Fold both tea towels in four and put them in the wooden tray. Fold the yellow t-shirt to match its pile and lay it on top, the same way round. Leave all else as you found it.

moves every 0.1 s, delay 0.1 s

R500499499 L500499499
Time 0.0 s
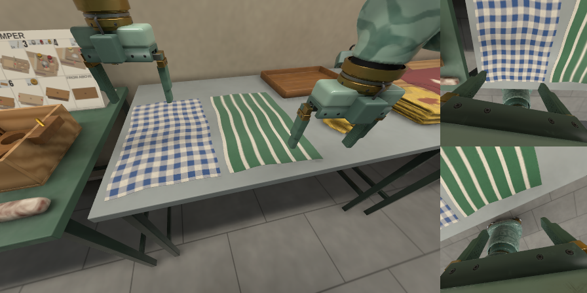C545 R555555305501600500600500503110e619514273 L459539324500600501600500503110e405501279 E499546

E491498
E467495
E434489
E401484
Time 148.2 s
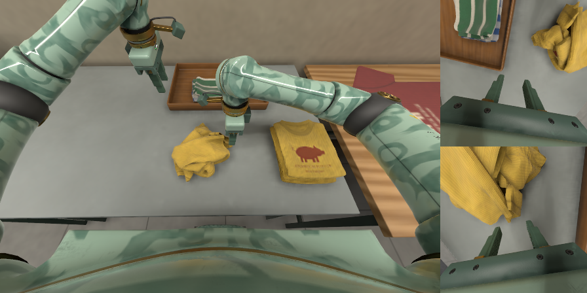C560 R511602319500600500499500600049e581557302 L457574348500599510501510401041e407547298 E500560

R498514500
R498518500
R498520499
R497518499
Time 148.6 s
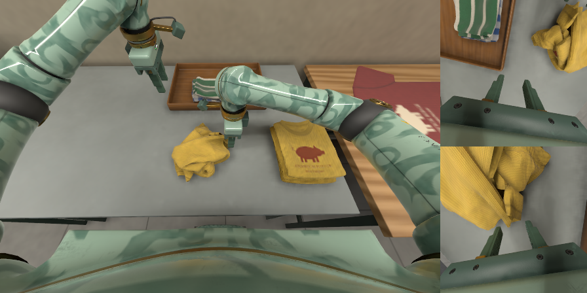C560 R510610319500600500499500600049e580563300 L457574348500599510501510401041e407547298 E500560

R497513499
R498509500
R499504500
hold
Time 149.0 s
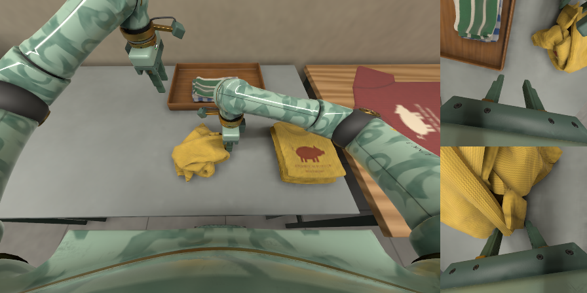C560 R509615319500600500499500600049e578566299 L457574348500599510501510401041e407547298 E500560

hold
R500499499500500500483
hold
hold
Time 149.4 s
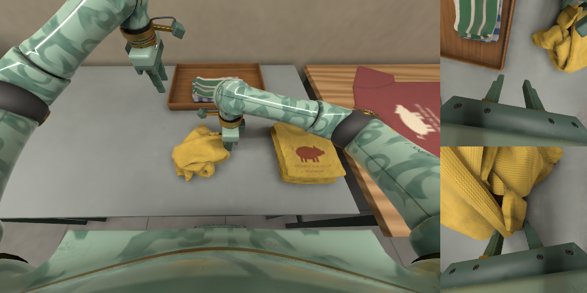C560 R509615319500600500499500600032e578566299 L457574348500599510501510401041e407547298 E500560

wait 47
R500500500500500500490
R500500500500500500490
R500499499500500500494
R500499499
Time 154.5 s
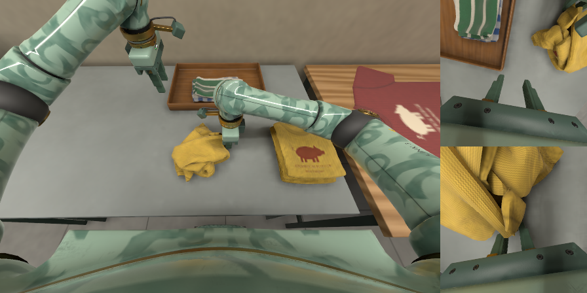C560 R509615319500600500499500600022e578566299 L457574348500599510501510401041e407547298 E500560

hold
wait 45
R500500500500500500492
R500500500500500500492
R500499499500500500495
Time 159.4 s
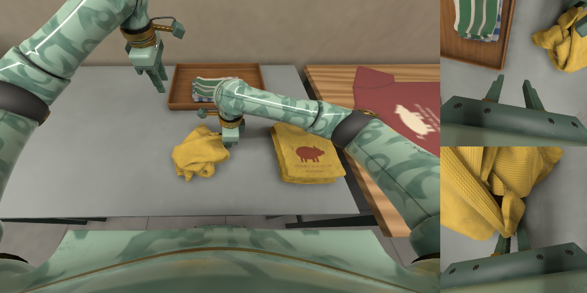C560 R509615319500600500499500600006e578566299 L457574348500599510501510401041e407547298 E500560

hold
hold
hold
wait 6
R499490500
